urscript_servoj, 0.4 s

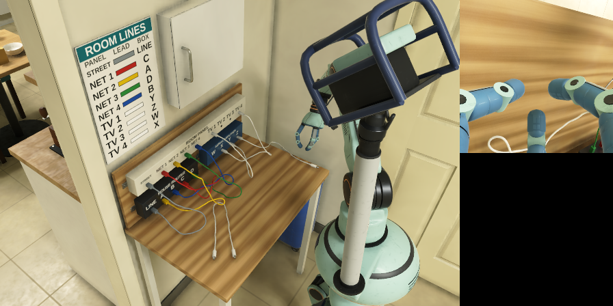R joints 51 44 86 21 76 -134, 331 -312 147, -8 53 -85, 34 81 48, 27, tips 0 -21 146, 18 10 146, -19 11 146. Torso joints 300. Base. Camera -186 913 1200, 46 -61 -64, -80 -60 -1
servoj([0.8839, 0.7637, 1.5093, 0.3636, 1.3265, -2.3302])
rq_move(207)
set_thumb([0.000, -0.021, 0.146])
set_index([0.018, 0.010, 0.146])
set_middle([-0.019, 0.011, 0.146])
set_torso([0.300])
set_base([0.000, 0.000, 0.0000])

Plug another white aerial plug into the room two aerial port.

servoj([0.8111, 0.8209, 1.4044, 0.1478, 1.3761, -2.3827])
set_thumb([0.000, -0.022, 0.147])
set_index([0.019, 0.011, 0.147])
set_middle([-0.019, 0.011, 0.147])
